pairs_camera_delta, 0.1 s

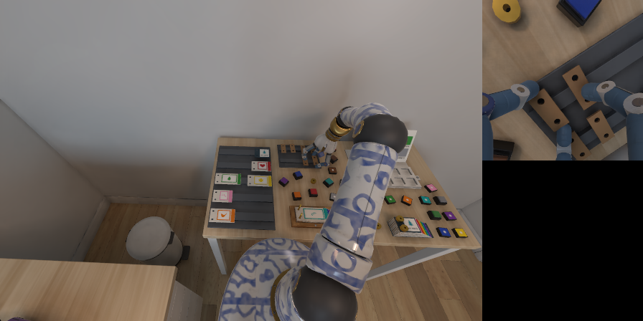R 321 -6 919, -25 60 76, -45 -77 45, 55, tips 0 -37 147, 27 16 145, -32 21 146. Base. Camera 743, 0 -62 -78

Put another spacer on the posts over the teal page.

position x=-1 y=-10 z=-17 grip=-15 thumb thumb_x=+0 thumb_y=+4 thumb_z=+0 index index_x=+1 index_y=+1 index_z=+0 middle middle_x=+4 middle_y=-5 middle_z=-1 | base forward=+0 left=+0 turn_left=+0.0
